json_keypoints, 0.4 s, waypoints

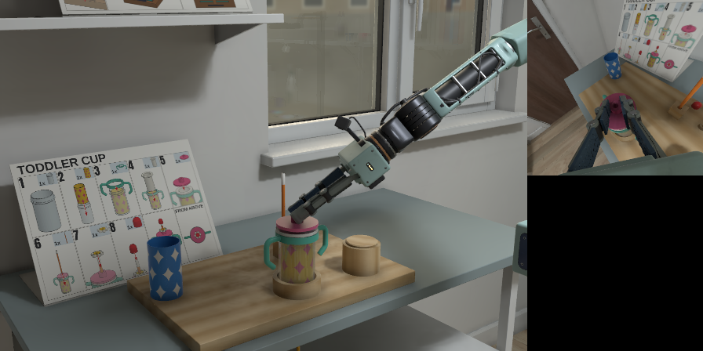R 481 275 993, 39 68 -61, 87 -50 0, 23. Camera -408 983 1362, 79 -55 -25, -58 -82 -2
{"arm": {"points": [433.3, 193.2, 1067.1, 462.0, 286.0, 993.4, 499.1, 264.7, 993.6]}}

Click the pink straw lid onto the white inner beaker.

{"arm": {"points": [433.6, 193.3, 1062.6, 466.0, 283.9, 988.8, 496.0, 266.7, 989.0]}}
